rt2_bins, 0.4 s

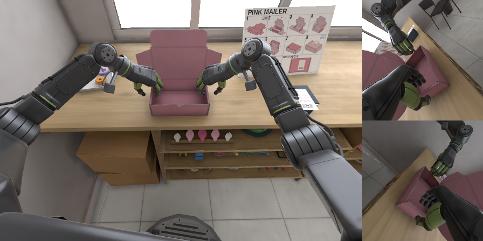R 604 -31 898, 23 4 -97, -12 99 1, 34, tips 15 23 124, 21 72 125, 4 71 125, -12 71 122, -28 74 109. L 567 203 895, 23 3 -97, -20 98 -2, 34, tips 15 -22 124, 21 -71 125, 4 -72 125, -13 -72 122, -27 -74 109. Base. Head 8 53. Camera 98 12 1370, 59 8 -80, 14 -99 0

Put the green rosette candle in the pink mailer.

0 101 109 152 142 155 77 165 128 128 128 128 128 128 128 128 128 128 128 128 128 128 128 96 138 152 107 146 179 164 128 128 128 128 128 128 128 128 128 128 128 128 128 128 128 128 128 128 128 128
